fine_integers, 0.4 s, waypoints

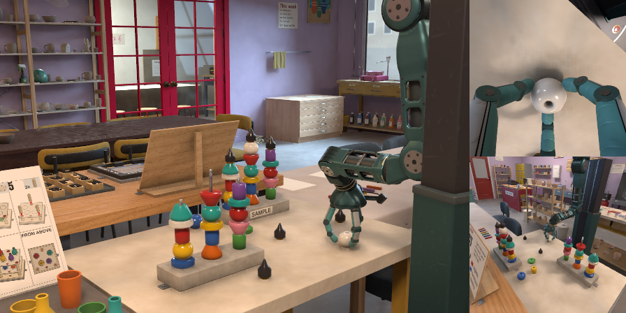R 304 -13 26, 0 0 -100, -31 95 0, 46, tips 0 -30 153, 27 16 153, -28 16 153. Base. Camera -886 930 549, 88 -44 -19, -45 -89 -1
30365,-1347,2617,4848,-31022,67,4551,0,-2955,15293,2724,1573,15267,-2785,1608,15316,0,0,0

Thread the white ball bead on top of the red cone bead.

30489,-1156,3509,5124,-30989,64,2695,0,-413,14031,-351,-221,13493,439,-256,13413,2,0,-6
